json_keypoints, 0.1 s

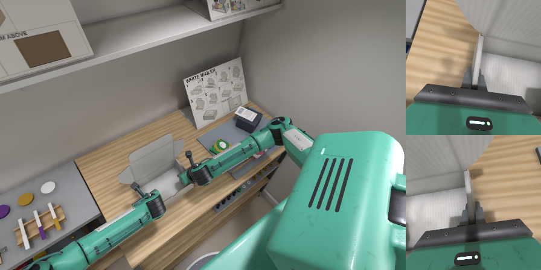R 563 -91 844, 60 3 -80, 6 -100 1, 10. L 550 128 844, 60 3 -80, 6 -100 1, 9. Base. Camera 112 206 1799, 48 -42 -77, -58 -81 8
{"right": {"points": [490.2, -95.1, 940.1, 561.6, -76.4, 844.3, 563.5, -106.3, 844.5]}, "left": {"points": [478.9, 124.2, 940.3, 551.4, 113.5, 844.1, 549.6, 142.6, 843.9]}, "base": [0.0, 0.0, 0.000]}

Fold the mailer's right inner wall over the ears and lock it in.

{"right": {"points": [488.3, -95.3, 919.3, 563.4, -76.6, 826.5, 565.4, -105.3, 826.8]}, "left": {"points": [477.2, 125.5, 927.8, 553.3, 120.3, 834.5, 551.9, 140.2, 834.5]}, "base": [0.1, 0.0, 0.000]}
